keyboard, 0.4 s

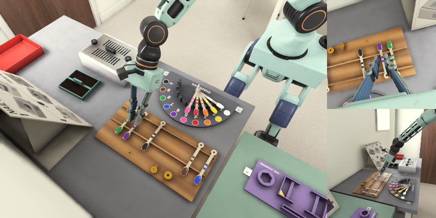R -111 606 392, -26 88 -39, -83 0 56, 16. Base. Camera 667, -2 82 57, 100 3 0

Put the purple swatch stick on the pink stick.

> f13 s1
